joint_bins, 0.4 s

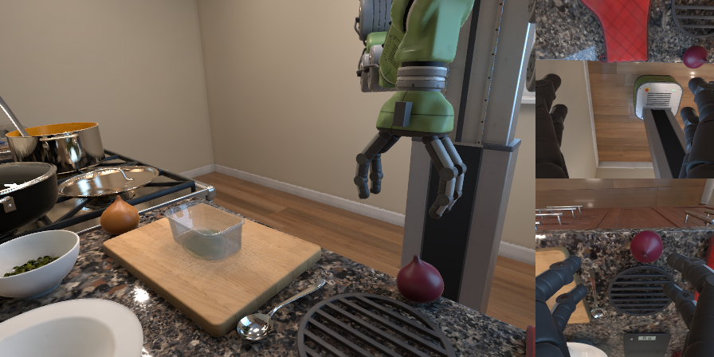R joints -34 32 51 28 126 134 72, 576 110 146, 11 -1 -99, 0 100 -1, 88, tips 18 -52 147, 18 52 147, -18 52 147, -18 -52 147. L joints 16 36 79 1 114 154 -172, 590 348 260, 0 0 -100, 0 -100 0, 126, tips 18 74 147, 18 -74 147, -18 -74 147, -18 74 147. Torso joints 773. Camera 1026 292 334, -66 -68 -32, -71 71 -5

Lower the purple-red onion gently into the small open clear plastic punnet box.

118 150 80 133 149 90 163 178 128 128 128 128 128 128 128 128 128 128 128 128 128 128 129 128 128 128 128 255 128 128 128 128 128 128 128 128 128 128 128 128 128
